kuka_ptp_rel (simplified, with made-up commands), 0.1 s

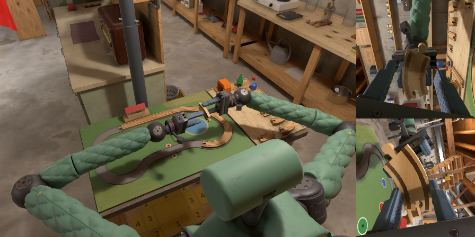R joints 59 71 -55 123 164 -42 16, 617 -190 226, 0 100 0, 2 0 100, 39. L joints 86 40 -86 127 137 -4 23, 579 -142 221, 1 -100 0, 30 0 -95, 56. Torso joints 446. Base. Camera -121 265 965, 67 -29 -68, -41 -91 -2

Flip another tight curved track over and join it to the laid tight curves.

R: PTP_REL {A1 0.04, A2 -0.01, A3 -0.02, A4 0.03, A5 -0.04, A6 0.03, A7 0.05}
R: GRIP(25.1)
L: PTP_REL {A1 0.43, A2 -0.58, A3 -0.48, A4 -0.18, A5 -0.11, A6 0.56, A7 0.23}
